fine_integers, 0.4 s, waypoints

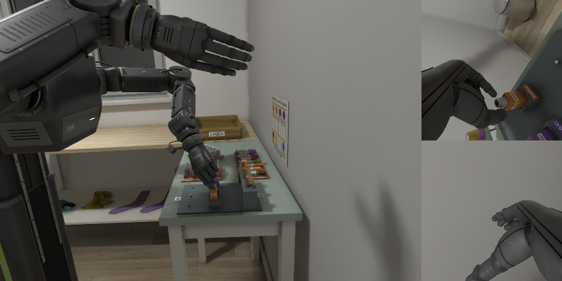R 522 -241 435, 72 66 -20, 60 -74 -29, 81, tips 13 -10 103, 18 89 104, 3 90 105, -11 90 102, -24 88 86. L 473 3 74, 51 10 -86, -4 99 9, 12, tips 13 -22 104, 13 -57 106, 5 -37 62, -8 -34 55, -18 -33 49. Base. Camera 508 -695 398, -4 96 -27, 100 3 -6
52207,-24066,43460,-19909,-4521,-14465,8060,1252,-1036,10329,1775,8899,10427,330,8962,10528,-1055,8990,10218,-2364,8785,8576,47254,290,7423,-234,26029,1371,1207,1296,-2211,10439,1323,-5663,10579,533,-3694,6158,-845,-3361,5484,-1825,-3340,4921,0,0,0

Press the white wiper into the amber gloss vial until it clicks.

52204,-24056,43460,-19909,-4532,-14475,8060,1252,-1034,10330,1776,8898,10428,330,8961,10529,-1056,8989,10218,-2364,8784,8576,47266,-165,8375,-402,28716,822,1208,1310,-2175,10438,1317,-5687,10579,531,-3692,6166,-844,-3358,5557,-1825,-3340,5020,-7,14,1
